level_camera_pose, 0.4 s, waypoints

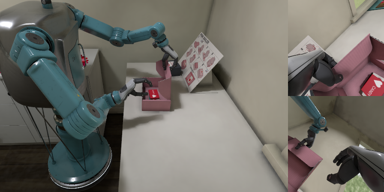R 27 501 701, 92 31 23, 30 -95 8, 40, tips 14 19 125, 21 74 125, 4 74 125. L 150 503 907, -14 99 -6, -99 -13 7, 10, tips 15 -31 123, 21 -55 124, 4 -55 124. Base. Camera 1446, 1 61 79, 100 -2 0
R507625425592531523530405508040t500500500i500500500m500500500 L538626477486599494401487507010t500500500i500500500m500500500 B500500500

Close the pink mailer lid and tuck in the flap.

L537626477486599494401486507000t500492498i500507498m500505500
